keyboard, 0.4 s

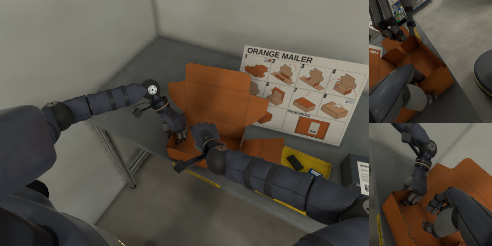R -3 681 467, -6 94 35, -26 -35 90, 21, tips 14 29 125, 21 65 126, 4 65 125, -13 65 122, -27 68 109. L -96 782 548, -8 99 -12, -85 0 52, 3, tips 15 -40 123, 16 -58 124, 3 -57 124, -12 -56 120, -28 -56 109. Base. Camera 1675, -6 78 63, 100 7 0

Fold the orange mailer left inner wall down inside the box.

R> d40 r4 w12 k8 q11 l3 z7 thumb 1 -2 0 index 0 3 0 middle 0 2 0 ring 0 3 0 little 0 3 0 L> x2
